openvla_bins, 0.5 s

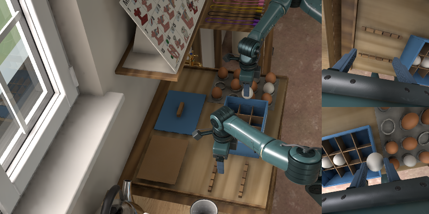R 334 -69 1798, 12 68 73, 28 -72 63, 40. L 214 177 1587, 11 69 72, 28 -71 64, 86. Base. Camera 1428, -11 -68 -72

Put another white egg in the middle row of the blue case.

111 171 92 127 128 128 87 128 128 128 128 128 128 200 128 128 128
